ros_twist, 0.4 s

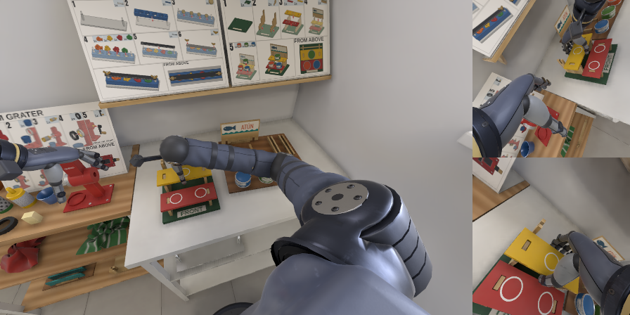R 549 -226 98, -1 -1 -100, 88 -47 -1, 66, tips 15 6 124, 21 87 125, 5 88 125, -13 88 122, -27 84 109. L 608 17 213, 0 0 -100, -37 93 0, 96, tips 15 12 123, 21 -106 124, 4 -106 125, -13 -107 122, -28 -104 102. Base. Head -45 44. Camera 108 -58 592, 51 -51 -70, -71 -71 0

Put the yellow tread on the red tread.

right_twist: {linear: {x: -0.001, y: 0.001, z: -0.006}, angular: {x: 0.00, y: 0.00, z: 0.00}}
right_gripper: {position: 0.069}
right_thumb: {thumb_x: -0.001, thumb_y: -0.029, thumb_z: 0.000}
right_index: {index_x: -0.001, index_y: 0.018, index_z: 0.000}
right_middle: {middle_x: -0.001, middle_y: 0.013, middle_z: 0.001}
right_ring: {ring_x: 0.000, ring_y: 0.009, ring_z: 0.000}
right_little: {little_x: 0.000, little_y: 0.005, little_z: 0.000}
left_twist: {linear: {x: 0.000, y: 0.000, z: 0.000}, angular: {x: 0.00, y: 0.00, z: 0.00}}
left_gripper: {position: 0.096}
left_thumb: {thumb_x: 0.000, thumb_y: 0.000, thumb_z: 0.000}
left_index: {index_x: 0.000, index_y: 0.000, index_z: 0.000}
left_middle: {middle_x: 0.000, middle_y: 0.000, middle_z: 0.000}
left_ring: {ring_x: 0.000, ring_y: 0.000, ring_z: 0.000}
left_little: {little_x: 0.000, little_y: 0.000, little_z: 0.000}
cmd_vel: {linear: {x: 0.000, y: 0.000}, angular: {z: 0.000}}
head: {pan: 0.00, tilt: 0.00}
